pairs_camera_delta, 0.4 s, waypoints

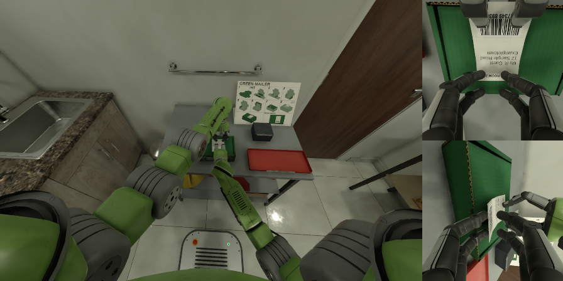R 46 57 798, 0 -28 96, 1 -96 -28, 13, tips 19 -14 147, 18 15 147, -18 15 147, -18 -15 147. L 53 -17 875, 0 60 80, -100 -2 2, 25, tips 18 21 146, 18 -20 146, -18 -22 147, -18 21 147. Base. Camera 1571, 0 -61 -79

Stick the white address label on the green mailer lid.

R: position x=+0 y=-2 z=+1 rotation rx=-0.1 ry=+0.0 rz=+0.0 grip=-13 thumb thumb_x=+0 thumb_y=+8 thumb_z=+0 index index_x=+0 index_y=-7 index_z=+0 middle middle_x=+0 middle_y=-7 middle_z=+0 ring ring_x=+0 ring_y=+8 ring_z=+0 | L: position x=-2 y=-3 z=-8 rotation rx=-1.2 ry=-0.2 rz=+0.1 grip=+1 thumb thumb_x=+0 thumb_y=+0 thumb_z=+0 index index_x=+0 index_y=+0 index_z=+0 middle middle_x=+0 middle_y=+0 middle_z=+1 ring ring_x=+0 ring_y=+3 ring_z=+1 | base forward=+0 left=+0 turn_left=+0.0
